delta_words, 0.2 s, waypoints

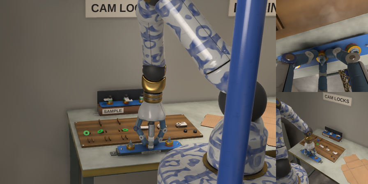R 60 602 1209, -1 100 -1, 86 0 -52, 19, tips 0 -17 144, 16 7 144, -14 10 144. Base. Camera 621, 1 33 94, 100 -3 0

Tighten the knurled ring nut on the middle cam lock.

R right 0 ccw 1 close 3t501524484i463489472m523473477 B500500500
